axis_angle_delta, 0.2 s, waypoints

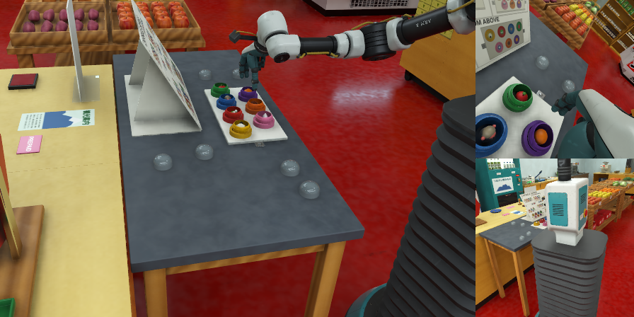R 369 -661 894, 1 0 -100, -13 -99 0, 80, tips 15 -1 124, 24 92 126, 6 95 126, -10 40 66, -21 39 59. Base. Camera 1009 501 1463, -39 -74 -55, -90 44 5

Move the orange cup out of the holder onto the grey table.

position: 0.7 3.3 0.8; rotation: 0.95 0.30 0.09 0.1; gripper: 6.3; thumb: 0.0 1.1 0.0; index: 0.0 -0.5 0.0; middle: 0.0 -0.8 -0.1; ring: 0.0 0.0 0.0; little: 0.0 0.0 -0.1
base: 0.0 0.0 0.0
